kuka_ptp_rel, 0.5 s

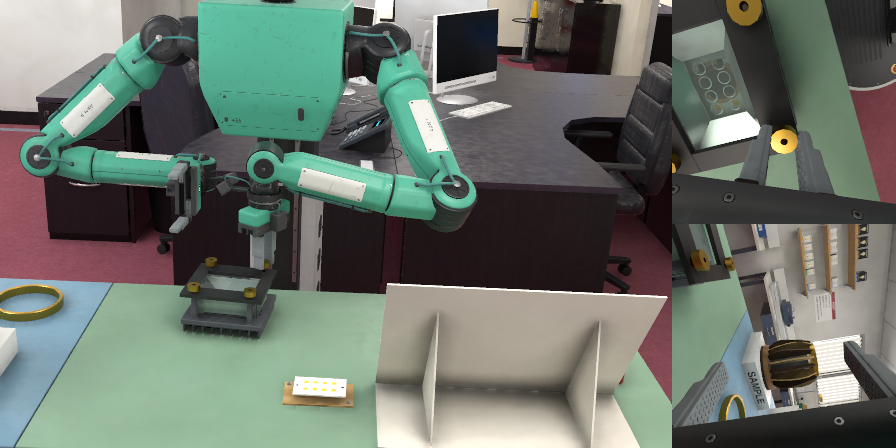R joints 14 48 -97 138 -82 -95 1, 319 -167 180, 100 0 0, 0 0 100, 110. L joints 49 26 -73 118 -123 103 147, 421 49 109, -1 0 -100, -90 43 1, 23. Torso joints 781. Base. Camera 2004 375 805, -93 -11 -35, -13 99 4

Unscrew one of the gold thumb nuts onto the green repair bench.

R: PTP_REL {A1 0.04, A2 0.01, A3 0.03, A4 -0.02, A5 0.09, A6 0.03, A7 0.03}
L: PTP_REL {A1 0.04, A2 -0.09, A3 0.64, A4 0.45, A5 0.17, A6 0.59, A7 2.68}
L: GRIP(0.2)
